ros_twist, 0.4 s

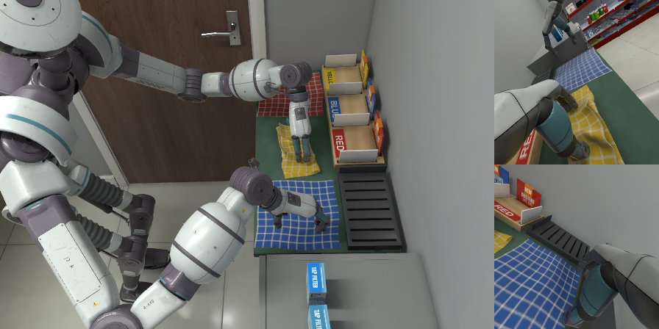R 731 -217 91, 1 1 -100, 100 0 1, 90, tips 22 2 153, 30 113 155, 6 113 154. L 744 132 21, 1 0 -100, -19 98 0, 84, tips 21 -7 153, 30 -109 155, 6 -114 154. Base. Camera 689 -820 1125, -8 62 -78, 100 3 -8

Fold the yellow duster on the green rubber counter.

right_twist: {linear: {x: 0.000, y: 0.000, z: 0.000}, angular: {x: 0.00, y: 0.00, z: 0.00}}
right_gripper: {position: 0.090}
right_thumb: {thumb_x: 0.000, thumb_y: 0.000, thumb_z: 0.000}
right_index: {index_x: 0.000, index_y: 0.000, index_z: 0.000}
right_middle: {middle_x: 0.000, middle_y: 0.000, middle_z: 0.000}
left_twist: {linear: {x: 0.003, y: -0.015, z: 0.000}, angular: {x: 0.00, y: 0.00, z: 0.00}}
left_gripper: {position: 0.081}
left_thumb: {thumb_x: 0.000, thumb_y: -0.002, thumb_z: 0.000}
left_index: {index_x: 0.000, index_y: 0.004, index_z: 0.000}
left_middle: {middle_x: 0.000, middle_y: 0.000, middle_z: 0.000}
cmd_vel: {linear: {x: 0.000, y: 0.000}, angular: {z: 0.000}}
